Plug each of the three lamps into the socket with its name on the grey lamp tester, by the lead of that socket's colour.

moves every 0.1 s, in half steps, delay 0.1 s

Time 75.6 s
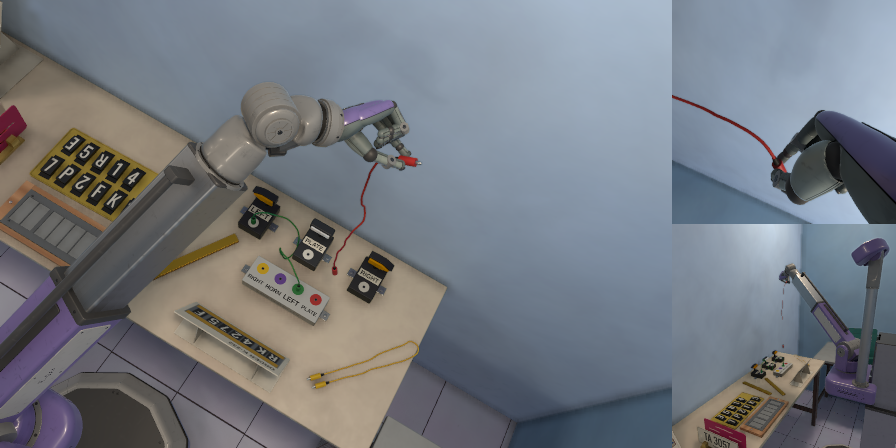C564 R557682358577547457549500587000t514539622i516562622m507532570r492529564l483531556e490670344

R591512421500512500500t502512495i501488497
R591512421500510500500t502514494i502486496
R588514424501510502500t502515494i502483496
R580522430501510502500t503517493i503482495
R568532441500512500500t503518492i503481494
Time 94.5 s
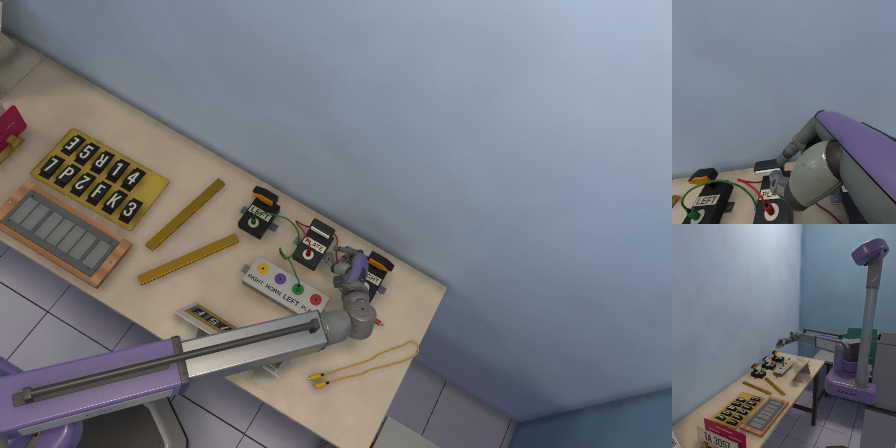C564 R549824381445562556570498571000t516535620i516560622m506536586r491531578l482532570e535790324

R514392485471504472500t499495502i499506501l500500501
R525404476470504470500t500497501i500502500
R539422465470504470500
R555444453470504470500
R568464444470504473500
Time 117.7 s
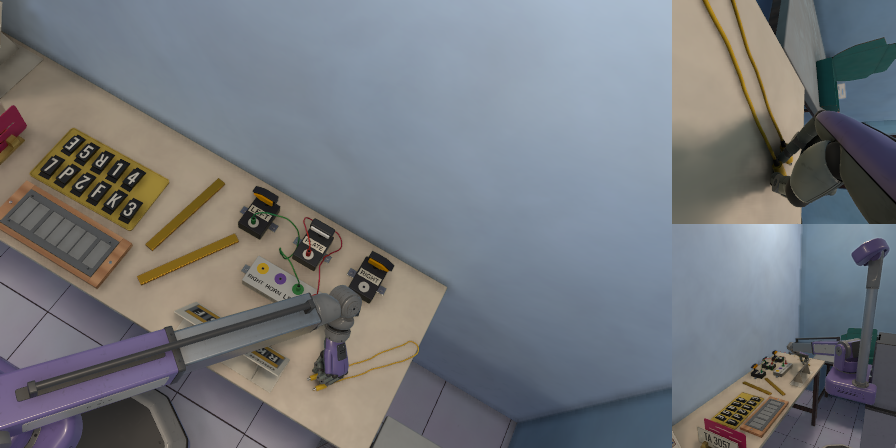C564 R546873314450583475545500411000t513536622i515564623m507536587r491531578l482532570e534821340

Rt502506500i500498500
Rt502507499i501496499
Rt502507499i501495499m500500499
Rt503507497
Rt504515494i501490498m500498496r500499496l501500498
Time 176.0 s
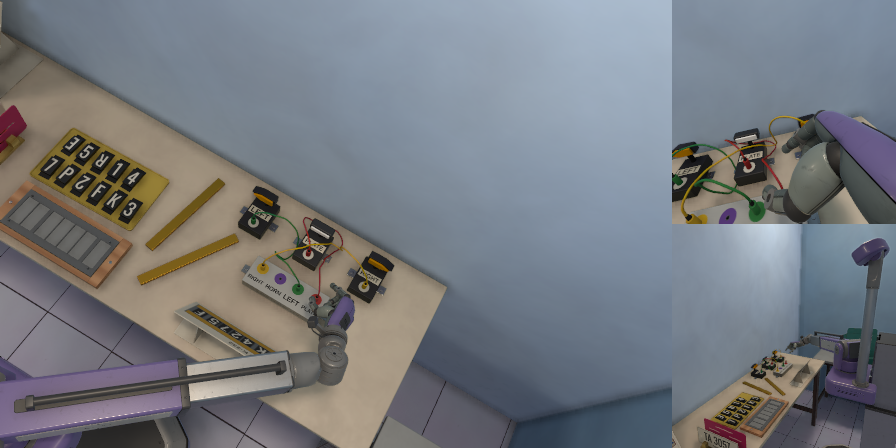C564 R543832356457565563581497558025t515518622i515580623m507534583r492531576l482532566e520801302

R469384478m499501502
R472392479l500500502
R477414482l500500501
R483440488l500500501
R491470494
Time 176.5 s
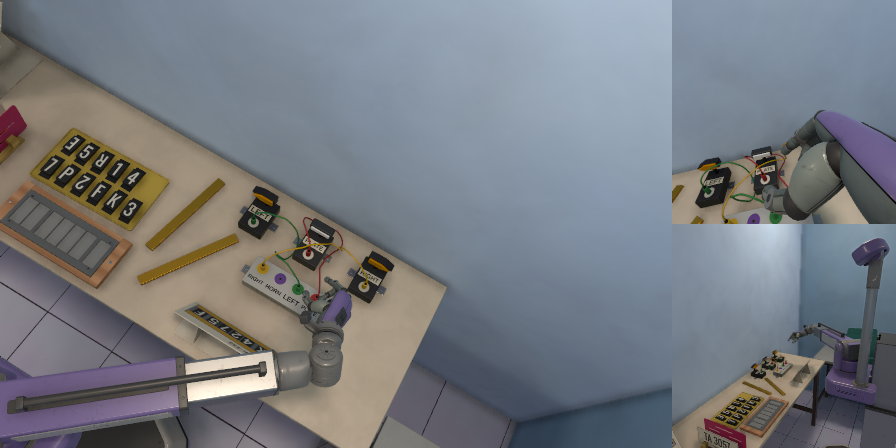C564 R536806351457565563581497558024t515518622i515578623m506536586r492532578l482532570e512776297

R496488498
hold
hold
hold
hold
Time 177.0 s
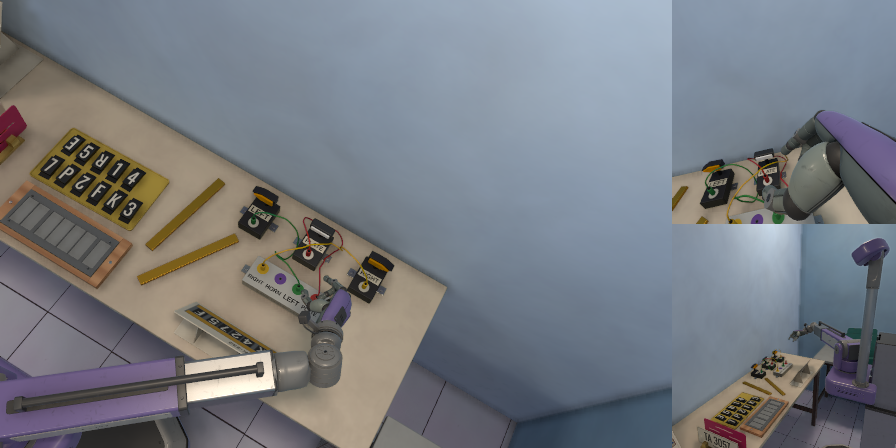C564 R536805351457565563581497558024t515518622i515578623m506536587r492532578l482532570e512775296

hold
hold
hold
hold
hold
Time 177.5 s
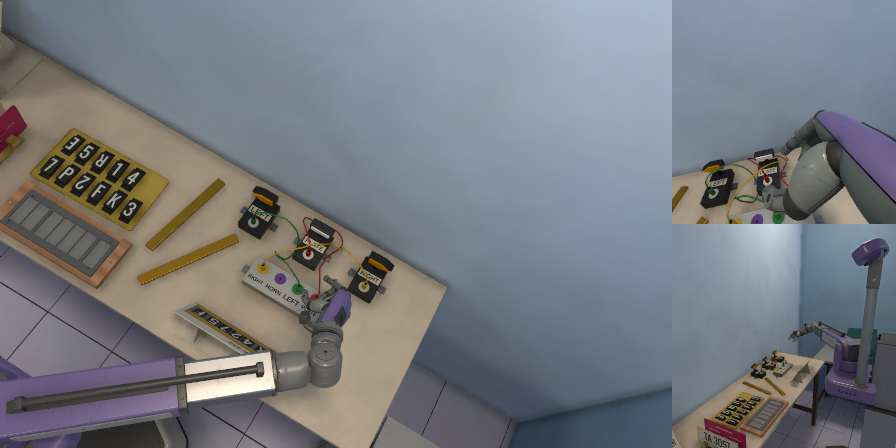C564 R536805351457564563581497558024t515518622i515578623m506536587r492532578l482532570e512775296

done
